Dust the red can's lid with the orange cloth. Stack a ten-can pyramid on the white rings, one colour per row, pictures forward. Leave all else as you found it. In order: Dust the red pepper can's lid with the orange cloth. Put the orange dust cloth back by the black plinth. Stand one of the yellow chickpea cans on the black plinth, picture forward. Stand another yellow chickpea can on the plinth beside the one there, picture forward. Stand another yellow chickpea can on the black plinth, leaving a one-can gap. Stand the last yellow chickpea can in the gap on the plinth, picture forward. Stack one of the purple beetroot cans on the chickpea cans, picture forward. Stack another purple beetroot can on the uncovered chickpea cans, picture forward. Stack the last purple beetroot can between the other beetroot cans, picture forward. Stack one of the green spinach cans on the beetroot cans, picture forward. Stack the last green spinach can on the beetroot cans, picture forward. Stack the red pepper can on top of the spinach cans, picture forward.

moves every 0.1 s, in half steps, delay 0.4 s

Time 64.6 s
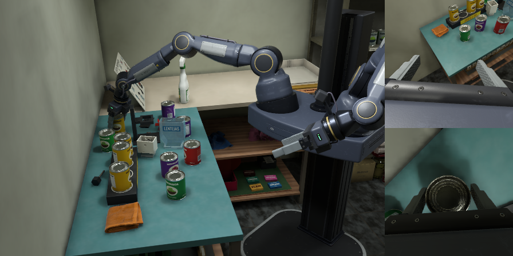C527 R402682631470594516548500588083e489589619 L552623456417551524540524588110e639530468

hold
hold
R502496501500500500460
R502496501500500500490
R502496501500500500490
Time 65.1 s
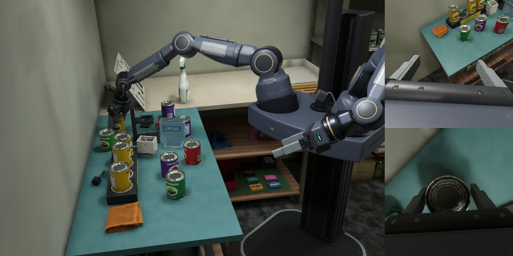C527 R402682631470594516548500588080e489590619 L552622456417551524540524588110e639530468

R502488501500500500490
R502476501
R502452501
R502428499
R505406489501498502500
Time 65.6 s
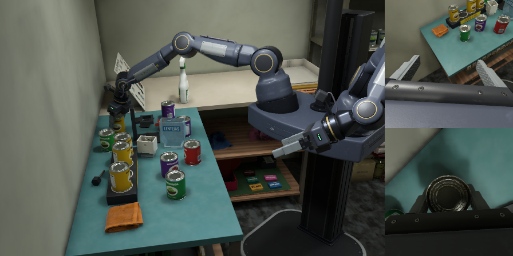C527 R402682631470594516548500588067e489590619 L552623456417551524540524588110e639530468

R509394471500492500500
R513402450500482500500
R516422432500470500500
R519444422500464500500
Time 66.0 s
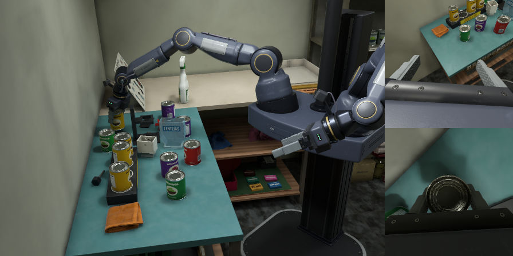C527 R402674631471594516548500588067e490584620 L552622456417551524540524588110e639530468

R520462418500462500500
R519476420500462500500
R519482420500460500500
R520482418500460500500
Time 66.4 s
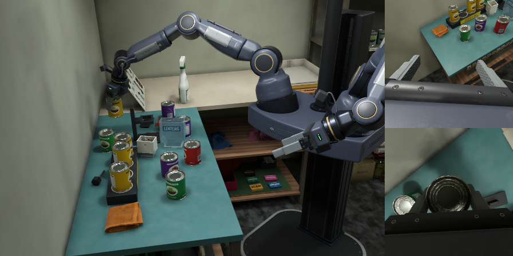C527 R404655622468594513537500593067e495569619 L552623456417551524540524588110e639530468

R522482419498460499500
R522482417498460499500
R522484417500460500500
R520484418499462502500e498492485
